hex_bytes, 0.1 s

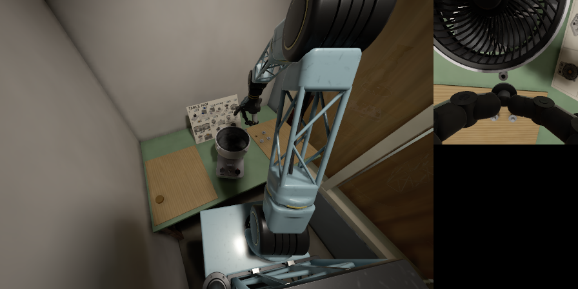R 194 623 683, -1 100 3, -45 -3 89, 6, tips 0 -18 158, 30 98 175, 0 12 161, -30 95 176. Base. Camera 1700, 0 78 62, 100 0 0

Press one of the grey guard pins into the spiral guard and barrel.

8027F9807800800800FFF800800800800800800800800800800800800800800800
